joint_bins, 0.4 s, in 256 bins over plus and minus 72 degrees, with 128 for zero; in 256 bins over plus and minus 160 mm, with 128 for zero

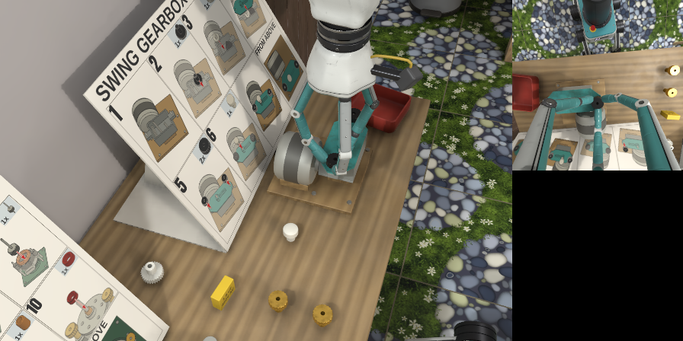R joints 112 42 -100 117 -80 85 -154, 422 -88 92, 0 0 -100, 67 74 0, 18, tips 0 -16 199, 14 7 199, -12 8 199. Torso joints 263. Camera 371 425 648, 21 -63 -75, -97 -24 -6

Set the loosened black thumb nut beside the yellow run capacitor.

131 128 128 128 131 129 127 3 128 128 128 128 128 128 127 127 128 127
